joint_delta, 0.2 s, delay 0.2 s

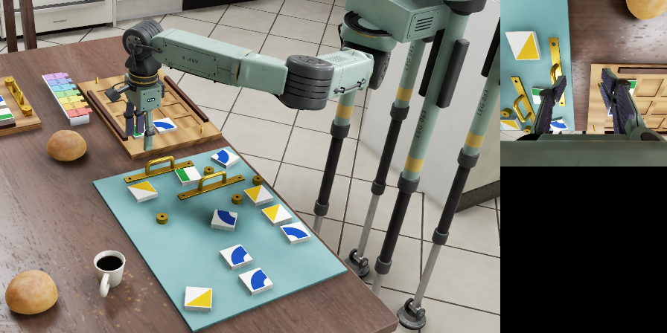R joints -31 106 92 95 74 86 -61, 735 -157 80, 0 -1 -100, -4 -100 1, 59. Torso joints 573. Base. Camera 1369 1022 986, -51 -63 -59, -82 57 11

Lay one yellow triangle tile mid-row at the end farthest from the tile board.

R433490508444511510613500 B500500500
